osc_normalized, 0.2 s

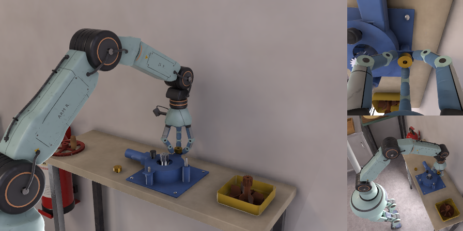R 568 -69 71, 0 0 -100, 88 -48 0, 33, tips 0 -25 147, 21 13 147, -21 12 147. Base. Camera -453 -739 606, 78 53 -32, 56 -83 0

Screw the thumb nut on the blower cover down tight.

[0.000, 0.000, 0.000, 0.000, -0.001, 0.646, 0.53, 0.000, 0.000, 0.000, 0.000, 0.000, 0.000, 0.000, 0.000, 0.000, 0.000, 0.000, 0.000]
